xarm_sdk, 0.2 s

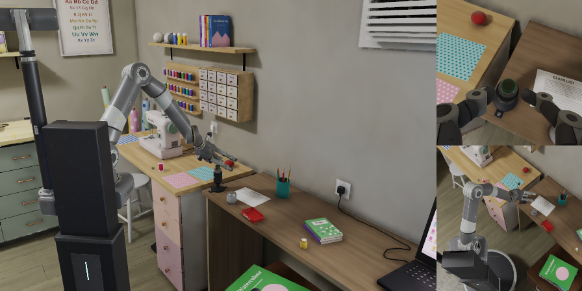R 600 -396 184, 59 -34 -73, -47 -88 3, 37, tips 0 -32 175, 30 124 158, 0 28 177, -30 122 159. Base. Camera -1233 -630 902, 94 11 -32, 11 -99 -1
arm.set_servo_cartesian([599.7, -395.7, 183.5, 177.4, -42.9, -26.0])
arm.set_gripper_position(206)
arm.move_thumb(0.0, -32.4, 175.4)
arm.move_index(30.3, 124.0, 157.7)
arm.move_middle(0.0, 27.8, 177.2)
arm.move_ring(-30.3, 122.3, 158.6)
base.move(0.0, 0.0, 0.0)

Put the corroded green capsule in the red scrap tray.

arm.set_servo_cartesian([608.0, -399.8, 168.4, 177.3, -42.9, -26.0])
arm.set_gripper_position(190)
arm.move_thumb(0.0, -32.4, 176.3)
arm.move_index(30.3, 125.0, 156.7)
arm.move_middle(0.0, 30.8, 178.2)
arm.move_ring(-30.3, 124.3, 156.6)
base.move(-0.1, 0.0, 0.0)
